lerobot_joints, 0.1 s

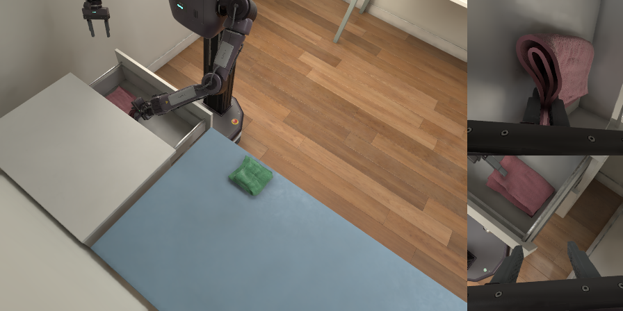R joints -27 146 -50 125 27 15 86, 326 -420 876, 30 27 -91, 67 -74 0, 62. L joints 41 10 -83 55 -33 9 114, 440 -129 635, 0 -74 -67, 0 -67 74, 10. Torso joints 700. Base. Camera 979 786 1940, -44 -23 -87, -60 79 9
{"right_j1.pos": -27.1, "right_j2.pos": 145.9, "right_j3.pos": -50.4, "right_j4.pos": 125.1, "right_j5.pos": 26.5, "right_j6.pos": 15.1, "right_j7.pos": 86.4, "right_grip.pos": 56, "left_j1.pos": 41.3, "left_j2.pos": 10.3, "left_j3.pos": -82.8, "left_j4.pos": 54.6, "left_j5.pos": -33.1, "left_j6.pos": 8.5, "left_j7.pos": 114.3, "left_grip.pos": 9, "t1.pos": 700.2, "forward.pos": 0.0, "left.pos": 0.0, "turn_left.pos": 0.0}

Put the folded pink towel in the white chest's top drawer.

{"right_j1.pos": -27.1, "right_j2.pos": 145.9, "right_j3.pos": -50.4, "right_j4.pos": 125.1, "right_j5.pos": 26.5, "right_j6.pos": 15.1, "right_j7.pos": 86.4, "right_grip.pos": 56, "left_j1.pos": 41.4, "left_j2.pos": 10.3, "left_j3.pos": -82.9, "left_j4.pos": 54.7, "left_j5.pos": -33.0, "left_j6.pos": 8.4, "left_j7.pos": 114.1, "left_grip.pos": 23, "t1.pos": 700.2, "forward.pos": -0.1, "left.pos": 0.0, "turn_left.pos": 0.0}
